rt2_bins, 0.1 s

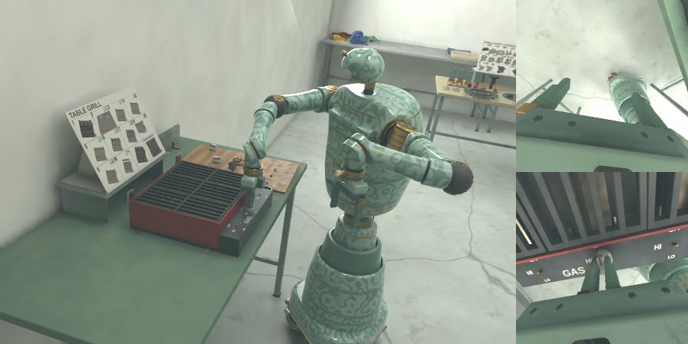R 545 56 97, 0 1 -100, -64 -76 0, 11. L 386 401 234, 1 0 -100, 1 -100 0, 110. Base. Camera 1174 1433 925, -39 -82 -42, -92 38 10

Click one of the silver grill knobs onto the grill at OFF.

0 128 128 128 128 129 128 190 128 128 128 128 128 128 0 128 128 128
